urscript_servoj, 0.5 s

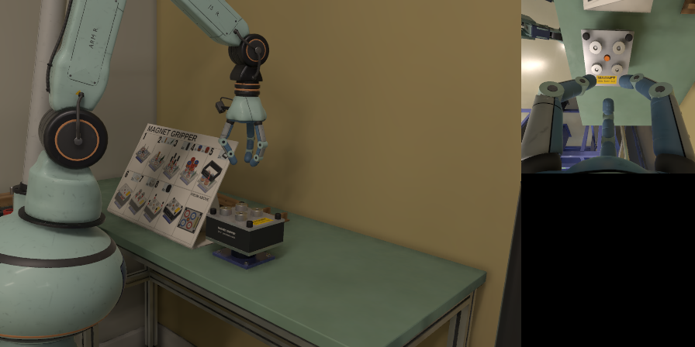R joints -3 -1 120 -1 52 11, 358 19 246, 1 0 -100, 99 -13 1, 37, tips 0 -27 147, 22 13 146, -23 13 146. Torso joints 268. Base. Camera -120 -1060 472, 42 88 -22, 90 -43 5
servoj([-0.0525, -0.0116, 2.0956, -0.0104, 0.9041, 0.1889])
rq_move(189)
set_thumb([0.000, -0.027, 0.147])
set_index([0.022, 0.013, 0.146])
set_middle([-0.023, 0.013, 0.146])
set_torso([0.268])
set_base([0.000, 0.000, 0.0000])

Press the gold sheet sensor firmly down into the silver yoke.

servoj([-0.0479, -0.0419, 2.0469, -0.0098, 0.9869, 0.1832])
rq_move(183)
set_thumb([0.000, -0.028, 0.146])
set_index([0.024, 0.014, 0.146])
set_middle([-0.024, 0.014, 0.147])
set_base([0.000, 0.000, 0.0001])
